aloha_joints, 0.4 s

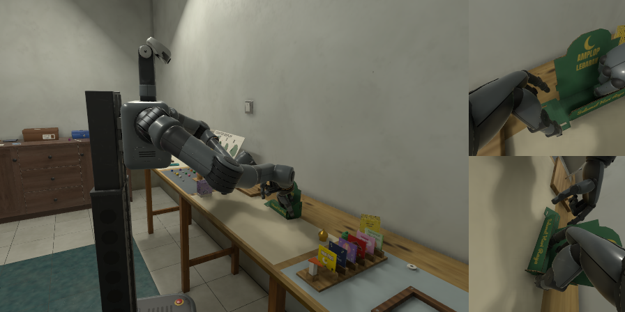R joints 44 50 -60 95 68 -42 -44, 621 -123 26, 38 -13 -92, 10 99 -9, 34, tips 17 12 122, 27 81 125, 6 45 63, -14 43 57. L joints 56 51 -87 102 15 -42 115, 603 38 44, 8 -41 -91, -99 -13 -3, 50, tips 17 -1 125, 28 -91 126, 6 -44 74, -13 -40 66. Torso joints 669. Base. Camera 110 -1161 518, 24 95 -21, 97 -24 2
[0.974, 0.890, -1.512, 1.773, 0.270, -0.731, 2.001, 0.52, 0.017, -0.001, 0.125, 0.028, -0.091, 0.126, 0.006, -0.044, 0.074, -0.013, -0.040, 0.066, 0.773, 0.881, -1.051, 1.664, 1.179, -0.740, -0.771, 0.36, 0.017, 0.012, 0.122, 0.027, 0.081, 0.125, 0.006, 0.045, 0.063, -0.014, 0.043, 0.057, 0.669, 0.000, 0.000, 0.000]

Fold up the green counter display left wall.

[1.139, 0.906, -1.648, 1.713, 0.434, -0.563, 1.720, 0.51, 0.017, -0.002, 0.123, 0.028, -0.089, 0.125, 0.006, -0.044, 0.075, -0.013, -0.040, 0.067, 0.777, 0.863, -1.071, 1.633, 1.163, -0.752, -0.770, 0.21, 0.018, 0.019, 0.122, 0.026, 0.074, 0.125, 0.006, 0.045, 0.063, -0.013, 0.043, 0.057, 0.667, 0.000, 0.000, 0.000]
